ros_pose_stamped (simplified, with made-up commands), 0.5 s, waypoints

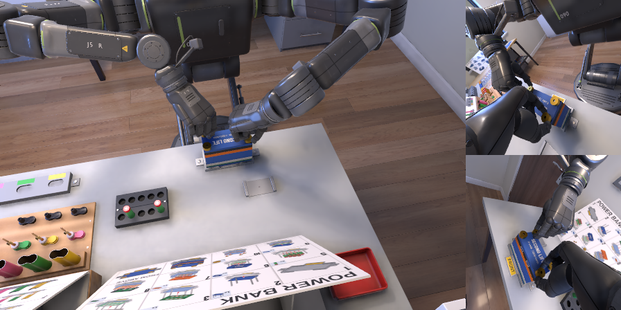R 414 -52 103, 0 0 -100, 80 60 0, 7, tips 15 31 124, 15 62 126, 7 44 65, -10 41 58, -21 40 52. L 455 53 103, 0 1 -100, 54 84 1, 6, tips 14 -32 123, 16 -62 125, 7 -44 66, -10 -40 59, -21 -40 53. Base. Camera 899 -52 669, -57 8 -82, 19 98 -3
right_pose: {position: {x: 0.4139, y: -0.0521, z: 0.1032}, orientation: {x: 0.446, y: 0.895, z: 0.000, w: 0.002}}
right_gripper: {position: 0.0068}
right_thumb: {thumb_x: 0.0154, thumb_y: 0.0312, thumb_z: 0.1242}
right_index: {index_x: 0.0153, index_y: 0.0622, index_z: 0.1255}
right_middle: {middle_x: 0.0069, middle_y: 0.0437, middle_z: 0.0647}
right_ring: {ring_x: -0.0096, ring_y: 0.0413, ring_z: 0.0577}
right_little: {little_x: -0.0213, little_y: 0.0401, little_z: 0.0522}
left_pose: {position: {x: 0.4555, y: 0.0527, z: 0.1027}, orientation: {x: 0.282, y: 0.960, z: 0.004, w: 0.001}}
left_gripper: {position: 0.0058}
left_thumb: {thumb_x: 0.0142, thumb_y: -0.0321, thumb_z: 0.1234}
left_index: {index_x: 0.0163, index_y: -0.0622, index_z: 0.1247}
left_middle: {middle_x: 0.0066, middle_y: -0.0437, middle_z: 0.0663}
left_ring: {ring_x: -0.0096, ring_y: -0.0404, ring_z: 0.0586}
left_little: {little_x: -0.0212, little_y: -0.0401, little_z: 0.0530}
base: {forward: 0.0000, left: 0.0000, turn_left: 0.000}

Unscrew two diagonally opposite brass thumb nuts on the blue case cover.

right_pose: {position: {x: 0.4141, y: -0.0522, z: 0.1039}, orientation: {x: 0.097, y: 0.995, z: -0.001, w: -0.001}}
right_gripper: {position: 0.0000}
right_thumb: {thumb_x: 0.0162, thumb_y: 0.0479, thumb_z: 0.1192}
right_index: {index_x: 0.0183, index_y: 0.0443, index_z: 0.1196}
right_middle: {middle_x: 0.0069, middle_y: 0.0447, middle_z: 0.0632}
right_ring: {ring_x: -0.0097, ring_y: 0.0417, ring_z: 0.0569}
right_little: {little_x: -0.0215, little_y: 0.0415, little_z: 0.0507}
left_pose: {position: {x: 0.4557, y: 0.0529, z: 0.1031}, orientation: {x: -0.078, y: 0.997, z: 0.001, w: 0.002}}
left_gripper: {position: 0.0000}
left_thumb: {thumb_x: 0.0171, thumb_y: -0.0464, thumb_z: 0.1186}
left_index: {index_x: 0.0181, index_y: -0.0484, index_z: 0.1198}
left_middle: {middle_x: 0.0066, middle_y: -0.0442, middle_z: 0.0634}
left_ring: {ring_x: -0.0101, ring_y: -0.0418, ring_z: 0.0564}
left_little: {little_x: -0.0212, little_y: -0.0410, little_z: 0.0516}
base: {forward: 0.0000, left: -0.0004, turn_left: 0.000}
